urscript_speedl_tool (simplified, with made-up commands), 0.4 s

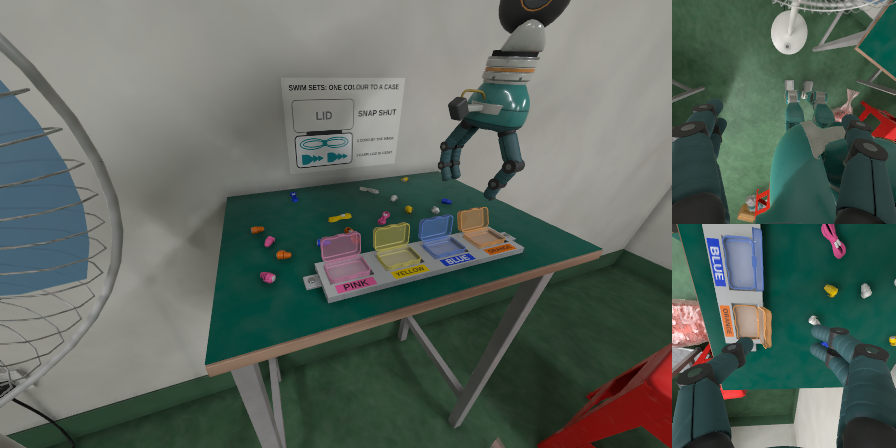R 232 150 400, -2 100 7, -41 -7 91, 64, tips 0 -43 145, 12 38 147, -12 38 147. L -227 -70 -103, 0 100 0, 70 0 71, 126, tips 0 75 145, 12 -74 147, -12 -74 147. Base. Head -45 31. Camera 247, 0 51 86, 100 0 0

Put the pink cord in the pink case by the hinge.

right: speedl(in_tool([0.065, 0.056, -0.023, 0.06, 0.15, -1.56]), a=5)
right: rq_move(136)
right: set_thumb([0.000, 0.004, 0.002])
right: set_index([0.000, 0.011, 0.000])
right: set_middle([0.000, 0.014, 0.000])
left: speedl(in_tool([0.000, 0.000, 0.000, 0.00, 0.00, 0.00]), a=5)
left: rq_move(0)
left: set_thumb([0.000, 0.000, 0.000])
left: set_index([0.000, 0.000, 0.000])
left: set_middle([0.000, 0.000, 0.000])
set_base([0.000, 0.000, 0.000])
set_head([0.00, 0.00])
